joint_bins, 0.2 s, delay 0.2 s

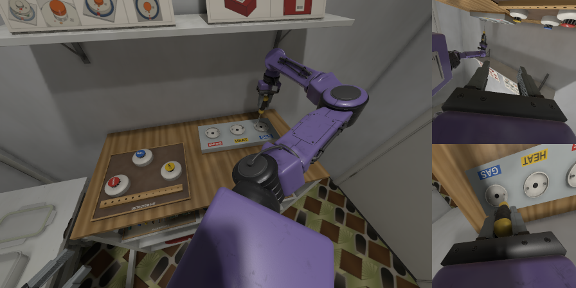R joints 61 125 108 77 -40 -106 45, 167 -758 214, 1 -1 -100, 83 55 0, 30. L joints 79 73 76 122 14 -47 -103, 396 82 194, 0 -100 -6, 100 0 0, 60. Torso joints 804. Base. Head -62 49. Camera 86 -68 647, 30 -58 -75, -89 -46 0

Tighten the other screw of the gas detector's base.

110 132 129 128 138 141 198 56 128 128 128 128 128 128 128 164 128 128 128 128 128 128
